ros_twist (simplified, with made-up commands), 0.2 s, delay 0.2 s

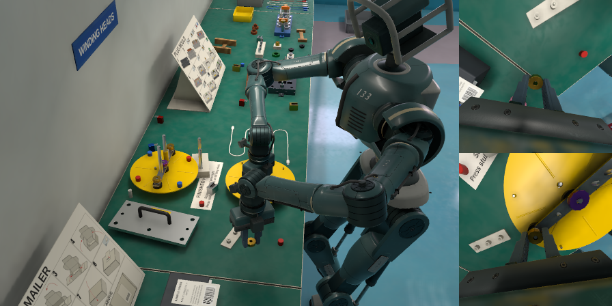R 398 0 80, 0 0 -100, -73 -68 0, 26. L 460 264 122, 0 0 -100, -97 -23 0, 26. Base. Camera 626 1189 1135, -9 -79 -60, -99 11 0

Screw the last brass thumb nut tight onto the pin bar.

right_twist: {linear: {x: 0.003, y: 0.004, z: 0.000}, angular: {x: 0.00, y: 0.00, z: -2.22}}
right_gripper: {position: 0.000}
left_twist: {linear: {x: 0.000, y: 0.000, z: 0.000}, angular: {x: 0.00, y: 0.00, z: 0.00}}
left_gripper: {position: 0.001}
cmd_vel: {linear: {x: 0.000, y: 0.000}, angular: {z: 0.00}}
